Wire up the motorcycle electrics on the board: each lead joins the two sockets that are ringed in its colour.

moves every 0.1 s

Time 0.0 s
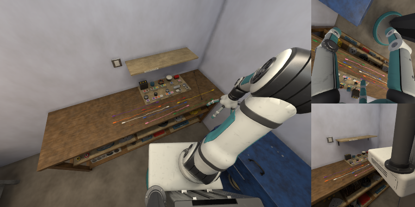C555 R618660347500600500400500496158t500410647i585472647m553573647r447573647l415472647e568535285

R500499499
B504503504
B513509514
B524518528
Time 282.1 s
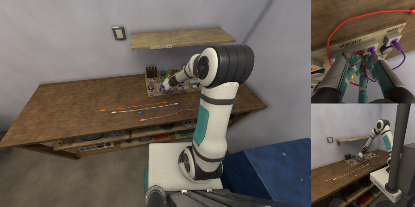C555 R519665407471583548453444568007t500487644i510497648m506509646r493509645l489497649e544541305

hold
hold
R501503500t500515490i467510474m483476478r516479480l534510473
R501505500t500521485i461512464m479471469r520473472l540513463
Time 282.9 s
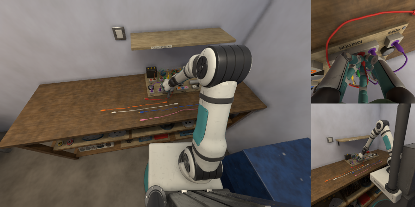C555 R519666407471583548453444568006t500488643i510498648m506509646r493509645l490498648e544542306

R500509502
R499510502
R499510502
hold
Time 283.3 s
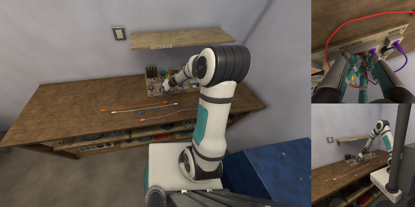C555 R519666408471582549453443567006t500489642i510499648m506509646r494510645l490498648e544542307

hold
hold
R500507502
R501503501
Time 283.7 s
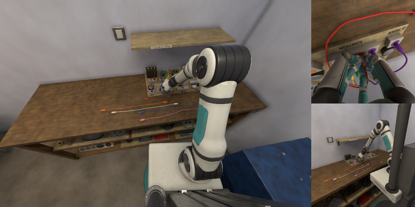C555 R519666407471583548452444568006t500489642i510499648m506509646r494509645l490498648e544542307

R501501500
R501499499
R501498499
hold
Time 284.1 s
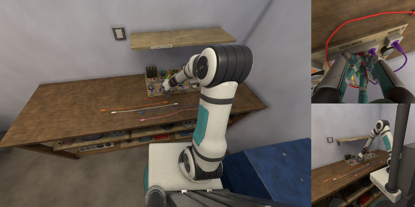C555 R519666406471583548452444568006t500488643i510498648m506509646r494509645l490498648e544541305

hold
R501500499t500520485i460512463l541512462
R502501499t500514491i469509475m484477478r516479480l531509474
Rt500502499i490502491m496493493r505494494l510502490
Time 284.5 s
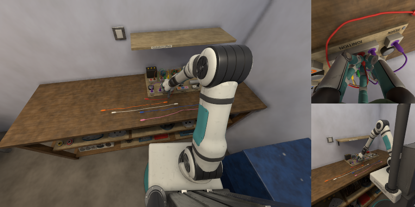C555 R519666407471583548453444568006t500488643i510498648m506509646r493509645l489498648e544541305

Rt500493503i506497498m505505500r496505501l494497498
Rt500492504i509496499m506507501r495507502l492496499
R502499499t500492504i509495499m506507501r494507502l491496499
R503494495i506497501m505506502r496505502l494497501
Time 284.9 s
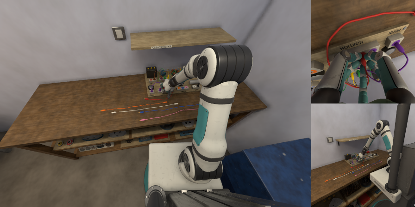C555 R520666406471583548453444568023t500480647i518494646m511515646r489516646l482494646e544541305

R506489491t500499501i502499501m502503501r499501501l498499501
R508486488t500501500m501502501l500500501
R509483487m499499500r501499500
R509475487
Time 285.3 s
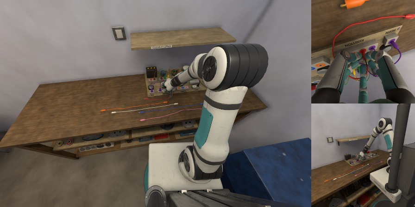C555 R522661402471583548453444568025t500480647i519494647m513517647r488516647l481493647e545538299

R508470487499502501500i499500500
R508472488497507504500
R508478488495512508500
R504482489494514510500
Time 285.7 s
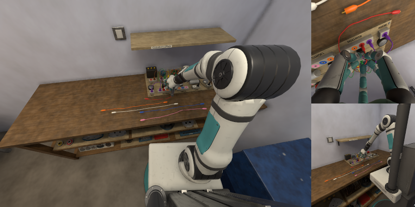C555 R526650397471583548463444574023t500480647i519494647m512516647r488516647l481494647e547533288

R498485490493514510500
R492490491492514510500
R487494493491514509500
R486497494490513509500
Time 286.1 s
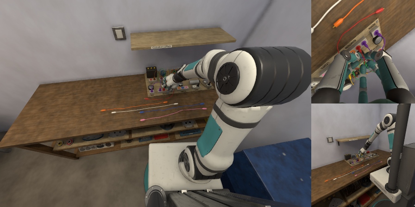C555 R522645393468584544490451587023t500480647i519494647m512516647r488516647l481494647e547532284

R486498496489513509500
R487499497489513508500
R487500498489513507500
R487501497489514507500
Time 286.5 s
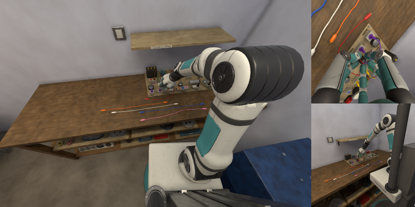C555 R516645392467587536513467593023t500480647i519494647m512516647r488516647l481494647e545533286

R488500497489514506500
R488500497489514505500
R488500498489515505500
R488501498489515504500
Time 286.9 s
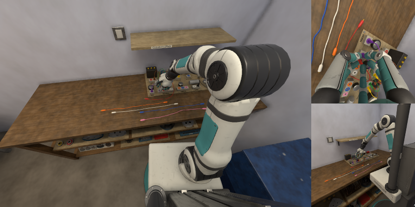C555 R511646391467590529533482593023t500480647i519494647m512516647r488516647l481494647e544534289

R488500497489515503500
R488500497490515503500
R488500497490516502500
R488500497490516501500
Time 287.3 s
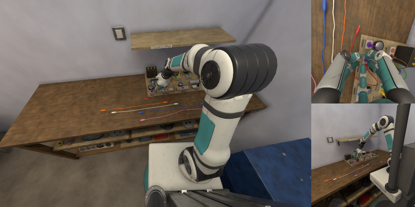C555 R505647390470593522554498584023t500480647i519494647m512516647r488516647l481494647e542535291

R488500497490516501500
R488501497491516500500
R487500497491517500500
R487500497492517499500
